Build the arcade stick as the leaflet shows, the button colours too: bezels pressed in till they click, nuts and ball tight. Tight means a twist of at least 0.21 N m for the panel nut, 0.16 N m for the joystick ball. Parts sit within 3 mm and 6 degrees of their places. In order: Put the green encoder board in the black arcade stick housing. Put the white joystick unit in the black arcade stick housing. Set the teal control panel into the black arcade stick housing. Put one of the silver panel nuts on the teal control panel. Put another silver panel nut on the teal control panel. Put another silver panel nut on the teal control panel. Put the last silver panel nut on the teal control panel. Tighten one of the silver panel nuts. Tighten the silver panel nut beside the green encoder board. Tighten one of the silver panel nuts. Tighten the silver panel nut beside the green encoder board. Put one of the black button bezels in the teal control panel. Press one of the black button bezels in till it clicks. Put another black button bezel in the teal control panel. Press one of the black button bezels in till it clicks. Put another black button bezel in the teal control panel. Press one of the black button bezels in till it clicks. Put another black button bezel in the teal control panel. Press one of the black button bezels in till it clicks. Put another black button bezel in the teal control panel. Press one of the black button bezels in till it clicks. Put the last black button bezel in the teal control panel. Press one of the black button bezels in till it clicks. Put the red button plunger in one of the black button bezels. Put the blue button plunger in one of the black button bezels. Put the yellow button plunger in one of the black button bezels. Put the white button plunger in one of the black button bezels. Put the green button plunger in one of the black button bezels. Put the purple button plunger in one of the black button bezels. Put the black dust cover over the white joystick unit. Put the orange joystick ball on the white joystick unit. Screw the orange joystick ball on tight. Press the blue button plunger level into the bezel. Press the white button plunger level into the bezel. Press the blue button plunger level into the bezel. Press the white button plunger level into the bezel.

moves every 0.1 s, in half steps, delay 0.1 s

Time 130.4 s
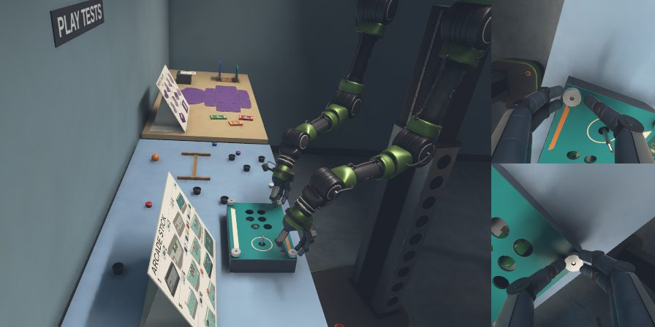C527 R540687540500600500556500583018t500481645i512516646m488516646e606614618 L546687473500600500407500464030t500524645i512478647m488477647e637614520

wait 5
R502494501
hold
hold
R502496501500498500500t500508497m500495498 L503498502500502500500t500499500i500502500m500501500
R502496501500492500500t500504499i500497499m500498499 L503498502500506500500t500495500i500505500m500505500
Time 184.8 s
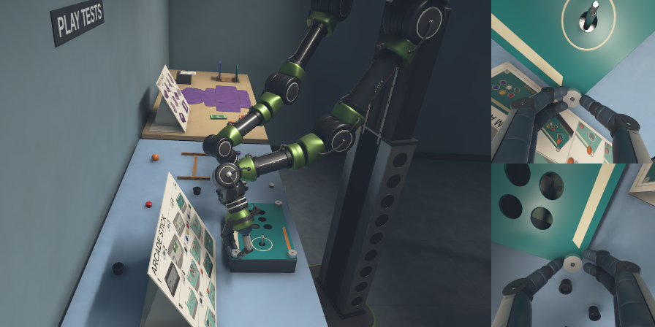C527 R498687536500600498420499440030t500476646i512523647m488523647e537594585 L503687468499600501560502420016t500518644i512483646m488486646e571606511

R501496506502352501500 L503494502496644502500
R502498507502352501500 L503494502496618502500
R502498507503354502500 L508496503496586502500t500480491i500521491m500511495
R501496506502368504500 L509496502496550502500i500523490m500507496
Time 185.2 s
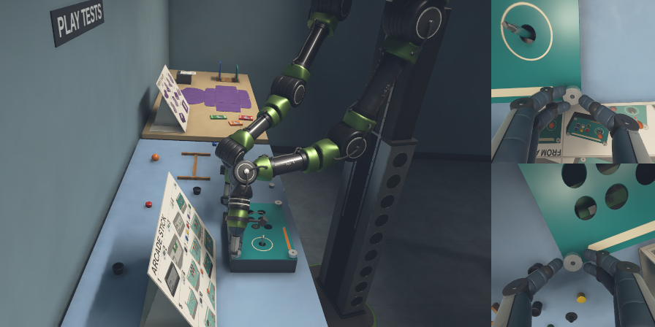C527 R498687536502600499501499400030t500476646i512523647m488523647e546599586 L502687469500600501480501402013t500516644i512481647m488491645e586612516

R501496506502388504500 Li500525490m500504498
R500496503500426503500
R502498501500460503500 L510502500t500484493i500528487m500499501
L508504499501502498500t500486494i500523491m500505498
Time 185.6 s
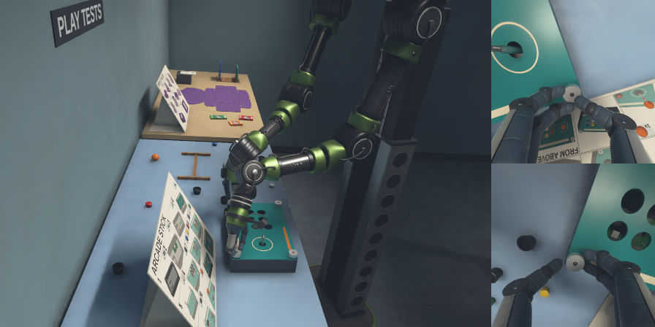C527 R498687537501600500554500416030t500476646i512523647m488523647e552604591 L502686469499600499466499406006t500510641i512480648m488496642e588613517

hold
hold
L510504500
L510504500501516498500
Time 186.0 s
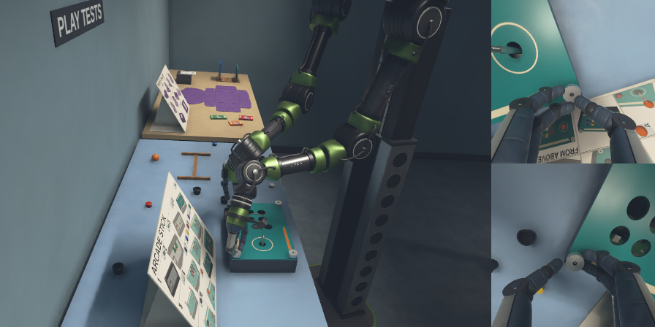C527 R497687537500600500559500419030t500476646i512523647m488523647e553605592 L502686469499600499466499406006t500510641i512479648m488496642e588613517

L510504500501540498500
L510504500501564498500
L510504500501576498500
L510504500501576498500
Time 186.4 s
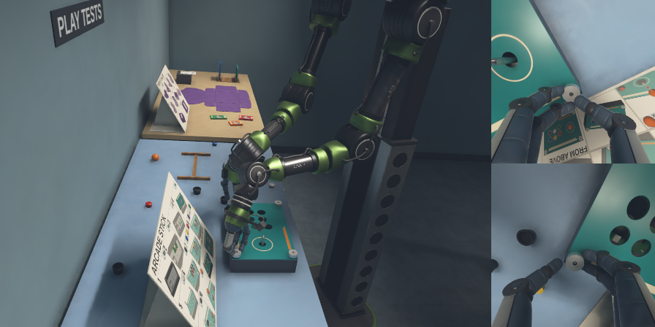C527 R497687537500600500559500419030t500476646i512523647m488523647e553605592 L502686469499600500442499419005t500510641i512478648m488498642e591614517

L511504499501568498500t500486494i500526490
L511504499500552500500
Lm500502498
L508506499500514500500t500486494
